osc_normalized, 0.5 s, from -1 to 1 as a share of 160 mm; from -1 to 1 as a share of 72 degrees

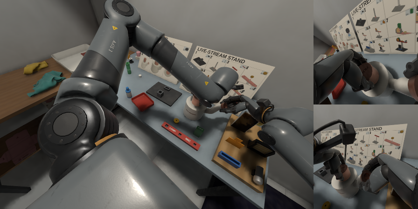R 559 34 961, -15 67 -73, 98 22 0, 26, tips 16 23 123, 25 66 125, 6 66 124, -14 61 121. L 551 154 941, 1 -1 -100, -65 -76 0, 51, tips 16 -11 124, 26 -79 125, 6 -79 125, -14 -43 57. Base. Head 42 50. Camera 108 52 1357, 48 43 -76, 67 -74 0

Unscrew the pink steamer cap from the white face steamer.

[0.000, 0.000, 0.000, 0.000, 0.000, 0.000, 0.77, -0.001, 0.000, 0.000, 0.000, -0.001, 0.000, 0.000, 0.000, 0.000, 0.000, 0.000, 0.000, 0.000, 0.000, 0.000, 0.001, 0.001, 0.058, 0.25, 0.008, 0.001, -0.001, 0.000, 0.000, 0.000, 0.000, 0.000, 0.000, 0.000, 0.000, 0.000, 0.000, 0.000, 0.000, 0.000, 0.000]
